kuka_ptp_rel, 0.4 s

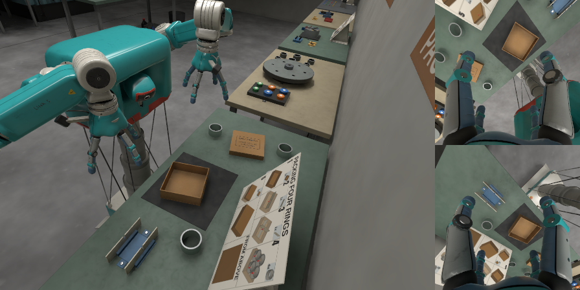R joints 59 84 -23 123 112 -113 -31, 326 -355 338, 0 0 -100, 0 100 0, 126, tips 0 -73 123, 72 0 123, 0 72 123, -72 0 123. L joints 114 18 -64 66 -72 106 -14, 414 -49 403, 0 0 -100, 0 -100 0, 126, tips 0 73 123, 73 0 123, 0 -73 123, -73 0 123. Torso joints 484. Base. Camera 722 -655 766, -28 70 -65, 89 44 9

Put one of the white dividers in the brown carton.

R: PTP_REL {A1 -0.07, A2 0.22, A3 0.20, A4 0.28, A5 0.23, A6 0.09, A7 0.15}
L: PTP_REL {A1 0.03, A2 0.16, A3 0.08, A4 0.48, A5 0.09, A6 -0.03, A7 0.36}
SET_base({forward 62.0, left 3.7, turn_left -10.30})
